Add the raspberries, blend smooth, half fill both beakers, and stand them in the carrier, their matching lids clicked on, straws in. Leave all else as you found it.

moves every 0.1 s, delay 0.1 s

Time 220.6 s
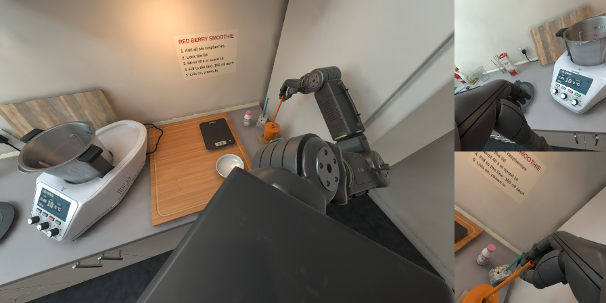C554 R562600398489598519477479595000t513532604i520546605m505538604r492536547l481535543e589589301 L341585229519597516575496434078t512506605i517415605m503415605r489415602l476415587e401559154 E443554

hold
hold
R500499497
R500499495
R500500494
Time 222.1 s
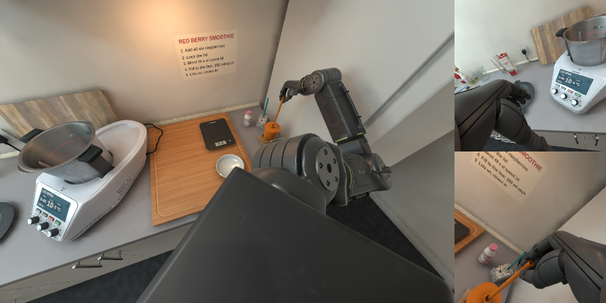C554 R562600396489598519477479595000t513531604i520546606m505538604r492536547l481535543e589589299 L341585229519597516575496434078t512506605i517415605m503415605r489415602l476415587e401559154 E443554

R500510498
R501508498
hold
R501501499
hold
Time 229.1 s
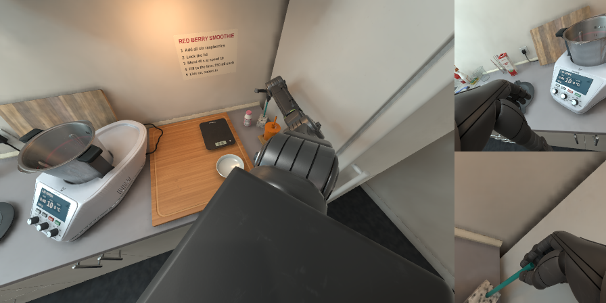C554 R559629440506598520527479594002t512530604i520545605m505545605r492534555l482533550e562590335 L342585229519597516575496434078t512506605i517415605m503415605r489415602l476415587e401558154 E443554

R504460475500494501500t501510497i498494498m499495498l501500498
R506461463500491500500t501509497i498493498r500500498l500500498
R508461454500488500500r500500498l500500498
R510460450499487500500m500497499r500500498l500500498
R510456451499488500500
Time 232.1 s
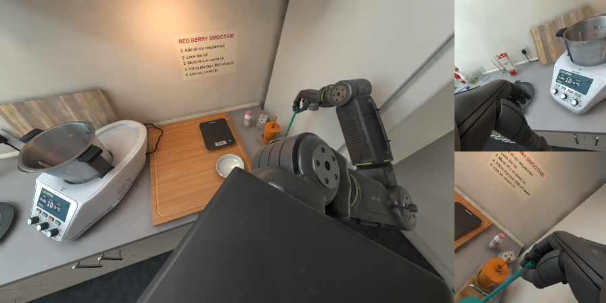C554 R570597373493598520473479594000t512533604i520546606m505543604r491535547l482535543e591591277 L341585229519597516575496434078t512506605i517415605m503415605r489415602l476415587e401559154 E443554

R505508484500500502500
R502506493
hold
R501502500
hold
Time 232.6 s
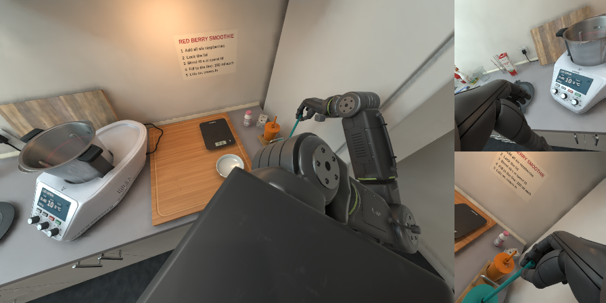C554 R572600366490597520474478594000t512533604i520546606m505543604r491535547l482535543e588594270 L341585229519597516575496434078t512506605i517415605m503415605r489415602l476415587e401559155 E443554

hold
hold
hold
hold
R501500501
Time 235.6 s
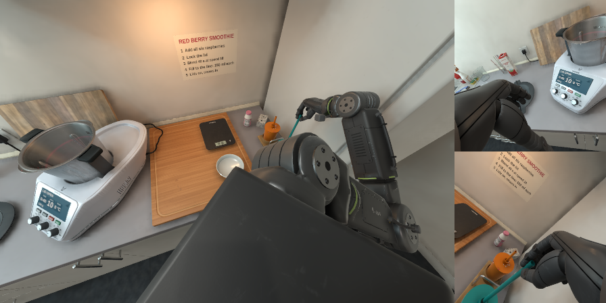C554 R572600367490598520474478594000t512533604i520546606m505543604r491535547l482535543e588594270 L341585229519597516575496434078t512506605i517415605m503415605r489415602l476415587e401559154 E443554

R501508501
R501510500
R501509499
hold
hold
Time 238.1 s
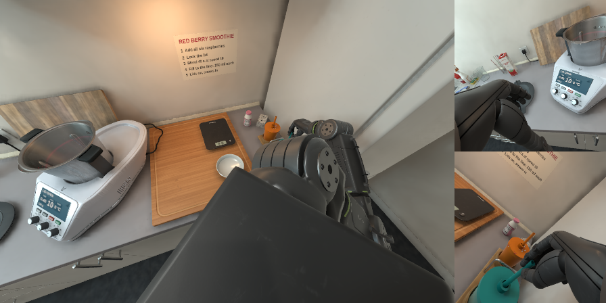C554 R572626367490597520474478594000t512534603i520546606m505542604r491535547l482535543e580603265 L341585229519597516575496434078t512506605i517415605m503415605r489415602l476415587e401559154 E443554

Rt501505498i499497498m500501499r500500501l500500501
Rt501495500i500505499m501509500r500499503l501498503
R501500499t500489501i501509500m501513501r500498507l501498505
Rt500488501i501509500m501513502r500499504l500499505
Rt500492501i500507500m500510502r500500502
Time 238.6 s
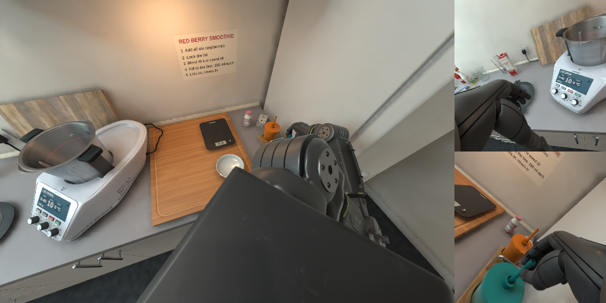C554 R572629367490598520474478594008t513530604i521551605m505549604r491534550l482533546e578604265 L341585229519597516575496434078t512506605i517415605m503415605r489415602l476415587e401559154 E443554

Ri499505500m500507501r500500502
Ri499501500m500501500l500500501
Ri499499500m500498500
Rr500500502l501500501
Rr500500501
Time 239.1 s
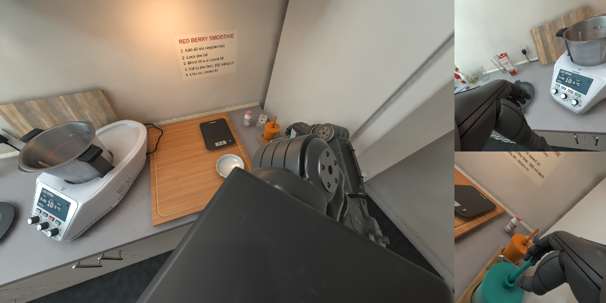C554 R572629367490598520474478594024t513521605i520558605m505558606r492534554l482533549e578604264 L341585229519597516575496434078t512506605i517415605m503415605r489415602l476415587e401559154 E443554

R501498500
R501493500
R501486499
R501477497501500500500
R503468493502500500500t500495500i500505500m500506500
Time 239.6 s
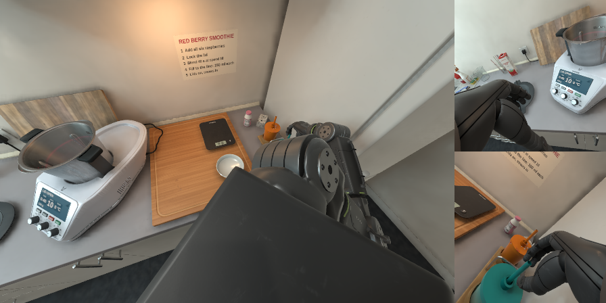C554 R572627367490598520474478594023t513521605i520557605m505557606r492534555l482533550e579604265 L341585229519597516575496434078t512506605i517415605m503415605r489415602l476415587e401559154 E443554

R506461488504501500500t500489500i500511500m500511500
R508458481505501500500t500487500i500513500m500513500
R510458473505501500500t500491500e500491477
R511462469504501499500i500504500e493498479
R512467468502501499500e492499480
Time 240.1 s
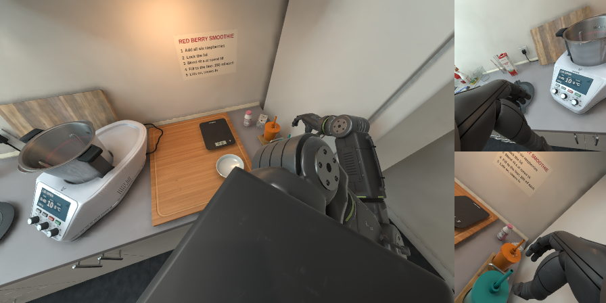C554 R574612361491596525475474593047t513510605i520570605m505570606r492534555l482533550e582599259 L341585229519597516575496434078t512506605i517415605m503415605r489415602l476415587e401559154 E443554

R511475472500501499500e496496483
R509483479498501498500e500493486
R506490487
R504496493
hold
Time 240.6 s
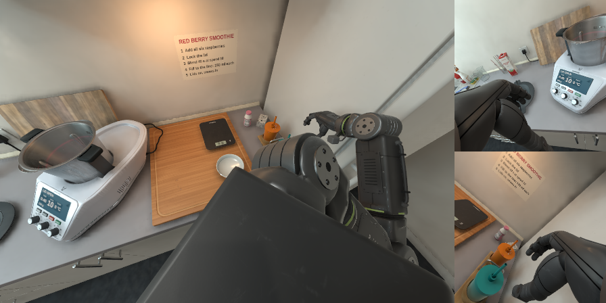C554 R578601350493596526475473593050t513508605i520571605m505571606r492534555l482533550e580597253 L341585229519597516575496434078t512506605i517415605m503415605r489415602l476415587e401559155 E443554

hold
hold
hold
hold
hold
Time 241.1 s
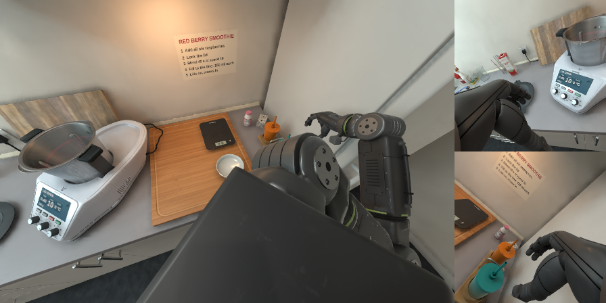C554 R579601350493597525475474593050t513508605i520571605m505571606r492534555l482533550e580597252 L341585229519597516575496434078t512506605i517415605m503415605r489415602l476415587e401559155 E443554

hold
hold
hold
hold
hold
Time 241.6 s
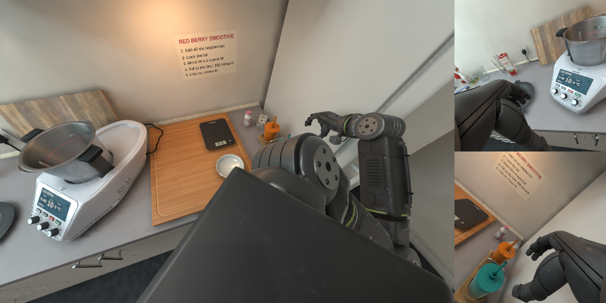C554 R579601350493597525475474593050t513508605i520571605m505571606r492534555l482533550e580597252 L341585229519597516575496434078t512506605i517415605m503415605r489415602l476415587e401559155 E443554

hold
hold
hold
hold
hold
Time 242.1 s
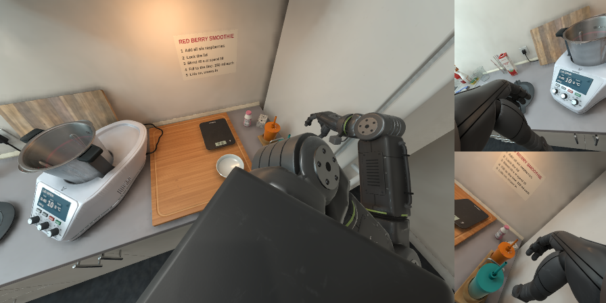C554 R579601350493597525475474593050t513508605i520571605m505571606r492534555l482533550e580597252 L341585229519597516575496434078t512506605i517415605m503415605r489415602l476415587e401559155 E443554

done
